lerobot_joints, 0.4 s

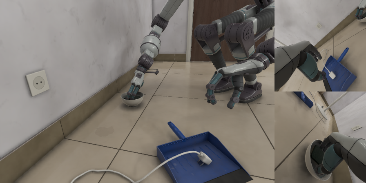R joints 62 46 -61 92 -6 -22 27, 688 -217 58, 34 -16 -93, 66 74 11, 71, tips 21 12 153, 30 104 155, 6 104 154. L joints 14 39 -3 119 6 -22 9, 576 335 215, 41 11 -91, -85 40 -33, 54, tips 21 -21 153, 30 -95 154, 5 -95 155. Torso joints 33. Camera 1078 702 486, -39 -85 -37, -90 44 -6
{"right_j1.pos": 61.9, "right_j2.pos": 46.0, "right_j3.pos": -61.3, "right_j4.pos": 91.8, "right_j5.pos": -5.8, "right_j6.pos": -21.8, "right_j7.pos": 27.2, "right_grip.pos": 60, "right_thumb_x.pos": 21.2, "right_thumb_y.pos": 12.1, "right_thumb_z.pos": 152.9, "right_index_x.pos": 29.7, "right_index_y.pos": 103.5, "right_index_z.pos": 154.6, "right_middle_x.pos": 5.8, "right_middle_y.pos": 103.9, "right_middle_z.pos": 154.4, "left_j1.pos": 13.7, "left_j2.pos": 38.8, "left_j3.pos": -3.3, "left_j4.pos": 119.3, "left_j5.pos": 6.4, "left_j6.pos": -22.4, "left_j7.pos": 9.4, "left_grip.pos": 46, "left_thumb_x.pos": 21.4, "left_thumb_y.pos": -20.5, "left_thumb_z.pos": 152.9, "left_index_x.pos": 29.7, "left_index_y.pos": -95.4, "left_index_z.pos": 154.5, "left_middle_x.pos": 5.5, "left_middle_y.pos": -95.1, "left_middle_z.pos": 154.7, "t1.pos": 32.9}

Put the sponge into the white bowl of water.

{"right_j1.pos": 62.0, "right_j2.pos": 46.4, "right_j3.pos": -61.4, "right_j4.pos": 92.4, "right_j5.pos": -5.5, "right_j6.pos": -22.2, "right_j7.pos": 27.1, "right_grip.pos": 59, "right_thumb_x.pos": 21.3, "right_thumb_y.pos": 12.3, "right_thumb_z.pos": 152.8, "right_index_x.pos": 29.7, "right_index_y.pos": 103.2, "right_index_z.pos": 154.6, "right_middle_x.pos": 5.8, "right_middle_y.pos": 104.2, "right_middle_z.pos": 154.8, "left_j1.pos": 13.6, "left_j2.pos": 38.8, "left_j3.pos": -3.3, "left_j4.pos": 119.3, "left_j5.pos": 6.4, "left_j6.pos": -22.3, "left_j7.pos": 9.4, "left_grip.pos": 46, "left_thumb_x.pos": 21.5, "left_thumb_y.pos": -20.4, "left_thumb_z.pos": 153.0, "left_index_x.pos": 29.6, "left_index_y.pos": -95.4, "left_index_z.pos": 154.5, "left_middle_x.pos": 5.4, "left_middle_y.pos": -95.0, "left_middle_z.pos": 154.8, "t1.pos": 32.9}
